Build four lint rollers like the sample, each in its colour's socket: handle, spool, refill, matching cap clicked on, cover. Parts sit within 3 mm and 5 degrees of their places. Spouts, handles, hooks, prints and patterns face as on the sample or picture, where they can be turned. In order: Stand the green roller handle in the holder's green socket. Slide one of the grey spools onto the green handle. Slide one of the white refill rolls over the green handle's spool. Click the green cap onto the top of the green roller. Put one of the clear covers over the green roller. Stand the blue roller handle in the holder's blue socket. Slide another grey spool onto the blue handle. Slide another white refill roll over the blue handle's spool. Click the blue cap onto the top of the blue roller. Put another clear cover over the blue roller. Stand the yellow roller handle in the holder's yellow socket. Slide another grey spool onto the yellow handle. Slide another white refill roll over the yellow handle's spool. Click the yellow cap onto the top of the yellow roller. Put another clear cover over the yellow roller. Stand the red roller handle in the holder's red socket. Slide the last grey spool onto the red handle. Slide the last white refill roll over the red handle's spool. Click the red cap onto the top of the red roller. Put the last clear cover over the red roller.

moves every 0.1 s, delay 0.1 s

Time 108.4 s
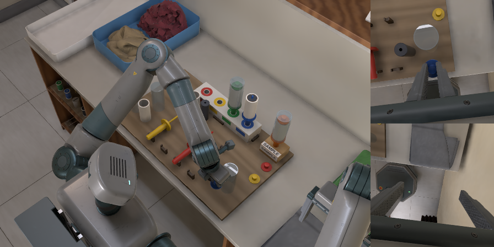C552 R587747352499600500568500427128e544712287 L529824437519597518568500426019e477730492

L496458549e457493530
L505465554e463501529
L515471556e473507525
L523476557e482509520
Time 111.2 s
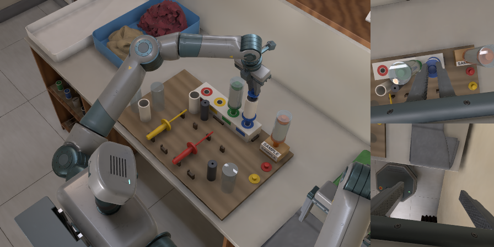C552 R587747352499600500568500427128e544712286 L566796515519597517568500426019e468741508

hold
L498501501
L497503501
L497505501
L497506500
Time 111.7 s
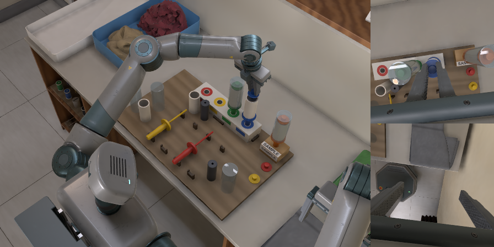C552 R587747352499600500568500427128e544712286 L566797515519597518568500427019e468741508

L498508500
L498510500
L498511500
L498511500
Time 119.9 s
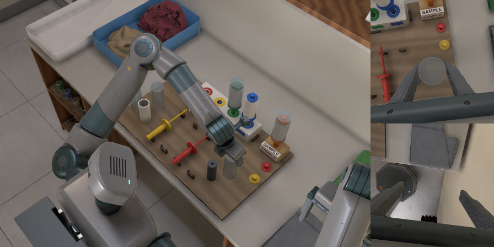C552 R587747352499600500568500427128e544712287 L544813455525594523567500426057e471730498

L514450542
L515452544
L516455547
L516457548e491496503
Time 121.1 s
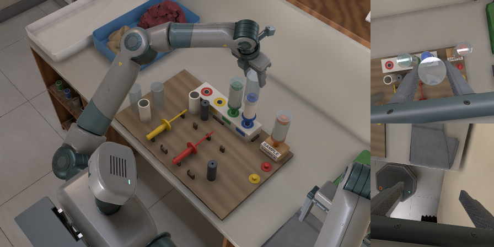C552 R587747352500600500568500427128e544712287 L563767506525594522567500426057e464727501

L508503527
L504511515
L501511506
hold
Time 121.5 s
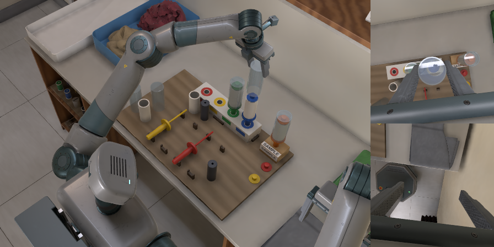C552 R587747352499600500568500427128e544712287 L566768515525594522567500426057e467729500

L498501500501499499500
hold
hold
hold
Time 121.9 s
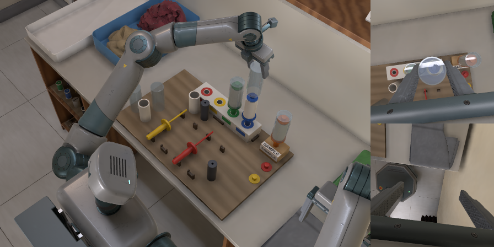C552 R587747352499600500568500427128e544712286 L566769515525594524568500427057e467730501

L498506500
L498514501
L498524501e498509508
L498532501e497511511
L498542500e497516514
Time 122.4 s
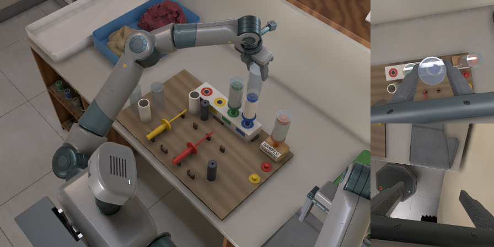C552 R587747352499600500568500427128e544712287 L566774516525594524568500427057e466732503

L498550500e498521516
L498553500e499523516
L498551499e500523514
L498539500e501519511
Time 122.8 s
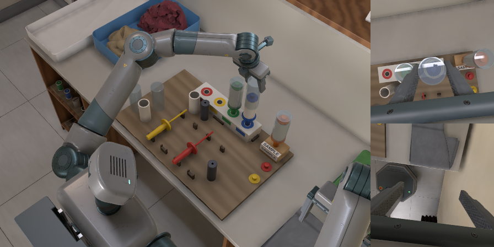C552 R587747352499600500568500427128e544712287 L566791516525594524568500427057e464738508

L498528499e502514507
L498518500e502509504
L498513500
L498507500
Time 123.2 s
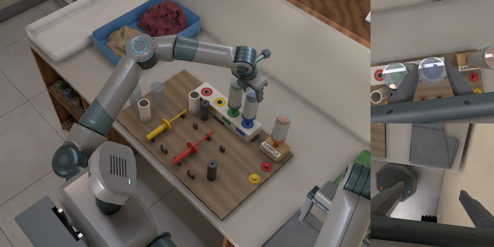C552 R587747352499600500568500427128e544712286 L566803516525594524568500427057e464743512

hold
hold
hold
L499500500500500500510
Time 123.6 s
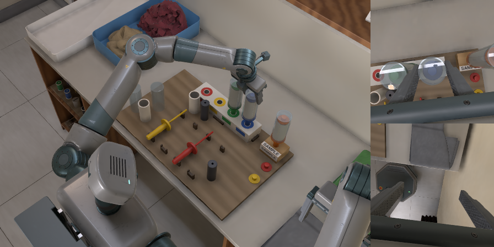C552 R587747352499600500568500427128e544712286 L566805516525594524568500427057e464743512

hold
hold
hold
L495497498
L491496493
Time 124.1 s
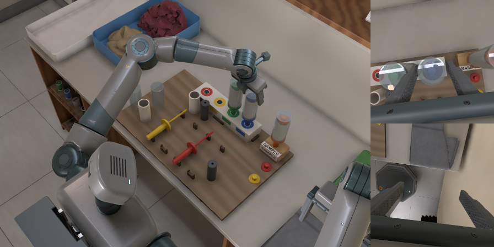C552 R587747352499600500568500427128e544712287 L566806516525594524568500427067e464744512

L482493485
L472490476
L463491474499500501500
L457496478497500503500
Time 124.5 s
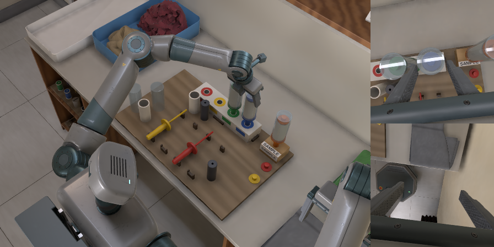C552 R587747352499600500568500427128e544712286 L561804511525594524568500427067e460741513

L452506490494500506500
L446518503490500511500e471509519
L441527513487500514461e471517522
L439531517485500516500e472522522
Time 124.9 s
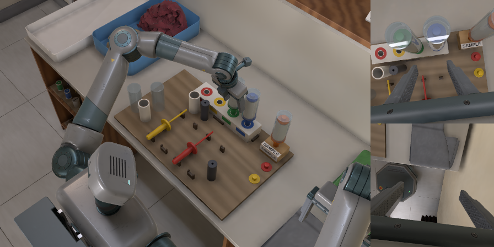C552 R587747352499600500568500427128e544712287 L545805506520596519568500427067e450740518

L439532519484500517500e473525521
L439530519485500517500
L440530519485500517500
L440530519485500516500
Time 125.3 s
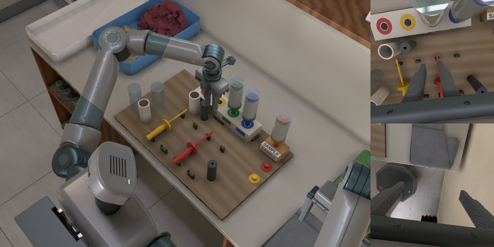C552 R587747352499600500568500427128e544712286 L523816512500600500568500427028e439748526

L440530519485500516500
L440529519486500516500e480527513
L444527518488500515500e482523510
L451526516490500512500e483520508
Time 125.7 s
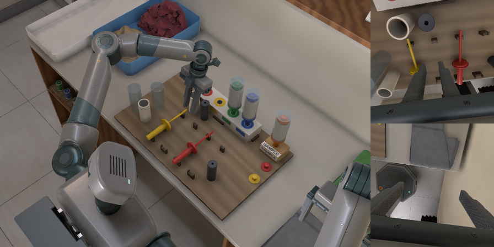C552 R587747352499600500568500427128e544712286 L502828519481596481568499427028e429758532

L464523512494500507500
L478519508497500504500
L490513503
hold
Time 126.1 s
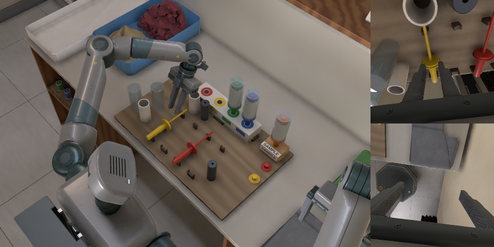C552 R587747352500600500568500427128e544712286 L488836524471592472568499427028e423764534

L499502500
hold
hold
L499504499
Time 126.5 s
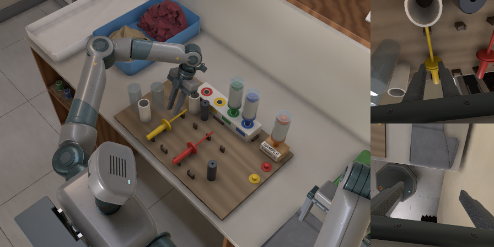C552 R587747352500600500568500427128e544712287 L487838524470591472568500427028e423766535

L499511499
L499523499
L499531499
L499532500e504514502
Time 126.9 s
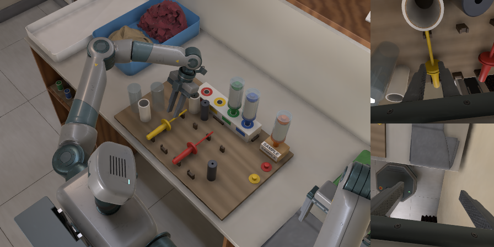C552 R587747352500600500568500427128e544712287 L487844524470591472568500427028e423768535

L499527500
L500519500
L500513499
hold
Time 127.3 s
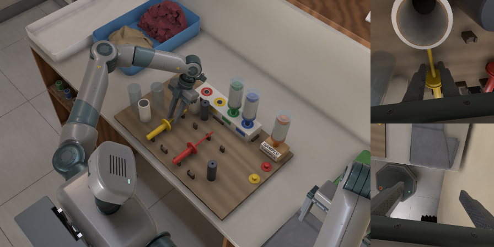C552 R587747352500600500568500427128e544712286 L487853524470591472568500427028e424772536

hold
hold
L499499500500500499472
hold
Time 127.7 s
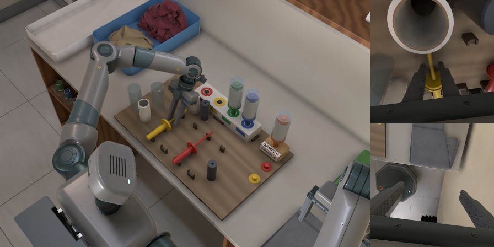C552 R587747352500600500568500427128e544712286 L487854524470591472568500427026e425773536

hold
hold
L499498499
L499492499
L499483500501500500500
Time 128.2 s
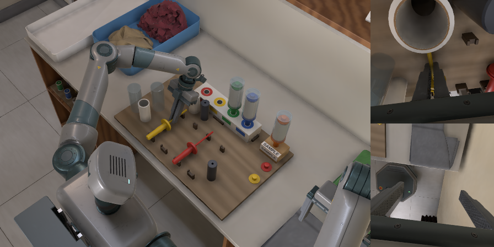C552 R587747352500600500568500427128e544712286 L487854524471591472568500427007e424773536

L501468500502500498500
L503456501503500495500e492477497
L507453503507501490500
L511456506510502486500
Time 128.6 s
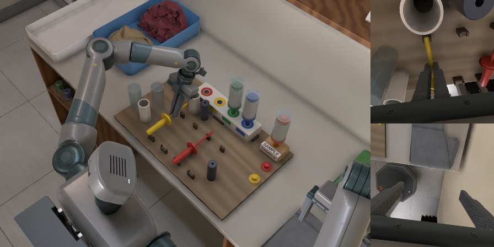C552 R587747352499600500568500427128e544712286 L488843525474593475568499427007e422768535

L515462507512503483500
L518465508512503482500
L521467509513503481500
L523468509513503481500
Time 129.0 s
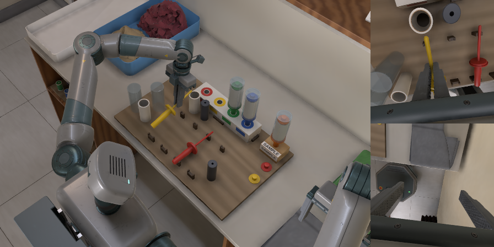C552 R587747352499600500568500427128e544712286 L494829527494599490565497424007e414761534

L524468509513503481500e484489497
L525469510513503481500e485490497
L526469511513503481500e487492497
L527470511513503481500e488495498
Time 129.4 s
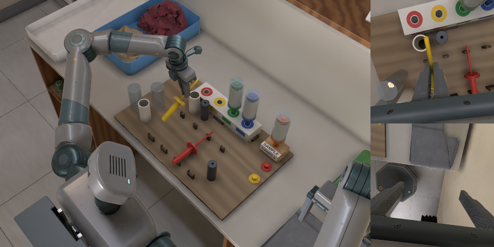C552 R587747352500600500568500427128e544712287 L503818531517598507561495421007e407757533

L528471511513503481500
L529471511513503481500
L529471511513503481500
L530471511513503481500
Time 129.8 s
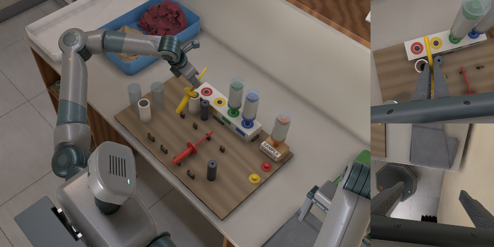C552 R587747352500600500568500427128e544712287 L514808535540589521557495418007e403755532

L530472511513504481500
L532474511513503481500
L533477511513503481500
L534483512513503481500e503510503
